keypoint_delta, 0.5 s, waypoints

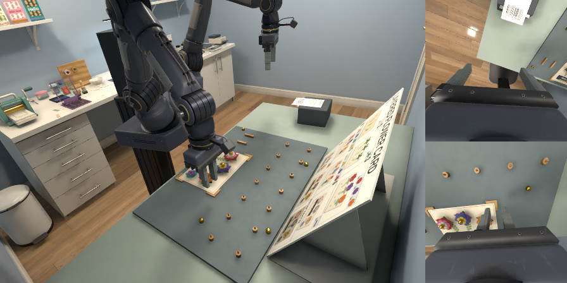R -65 448 515, 0 100 0, -63 0 -78, 25. L 211 294 1045, 0 100 0, -36 0 -93, 110. Base. Camera 522, -7 53 84, 99 13 0

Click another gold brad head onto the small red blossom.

R471521413499501499499500499 L500500500 B500500500
